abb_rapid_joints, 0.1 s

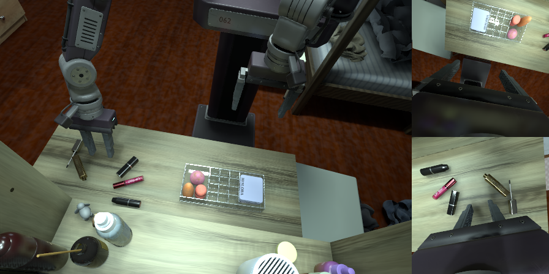R joints 30 74 72 22 23 -53, 516 -411 38, 25 2 -97, 4 -100 -1, 43. L joints -28 37 102 0 42 27, 407 6 220, 0 0 -100, 0 -100 0, 110. Torso joints 721. Camera 808 -117 652, -55 1 -83, -14 99 10
T_ROB_R: MoveAbsJ [30.4,74.1,72.5,22.2,22.7,-52.6], vmax, fine, tool0;
T_ROB_R: g_MoveTo 42.8;
T_ROB_L: MoveAbsJ [-27.5,36.6,101.7,0.0,41.7,27.5], vmax, fine, tool0;
T_ROB_L: g_MoveTo 110.0;
Set_torso [721.0];

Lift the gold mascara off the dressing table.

T_ROB_R: MoveAbsJ [31.6,73.8,70.5,25.6,24.5,-59.9], vmax, fine, tool0;
T_ROB_R: g_MoveTo 45.6;
